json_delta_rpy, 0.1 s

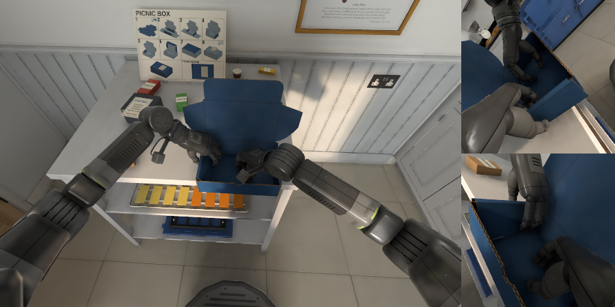R 467 -22 880, 3 12 -99, 86 50 9, 29, tips 15 24 125, 21 69 125, 4 69 125, -12 69 122, -27 72 109. L 498 114 895, 15 0 -99, -1 100 0, 33, tips 19 -33 126, 21 -83 126, 4 -81 126, -17 -79 124, -32 -74 113. Base. Head 3 51. Camera 64 3 1476, 63 3 -78, 5 -100 0

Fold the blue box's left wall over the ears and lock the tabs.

{"left": {"position": {"x": 0.2, "y": 0.2, "z": -0.3}, "grip": 0.23, "thumb": {"thumb_x": 0.2, "thumb_y": -1.7, "thumb_z": -1.0}, "index": {"index_x": -0.2, "index_y": 4.7, "index_z": 0.1}, "middle": {"middle_x": -0.9, "middle_y": 3.1, "middle_z": 0.2}, "ring": {"ring_x": 0.9, "ring_y": 3.1, "ring_z": 0.5}, "little": {"little_x": 0.4, "little_y": 1.0, "little_z": 0.1}}}
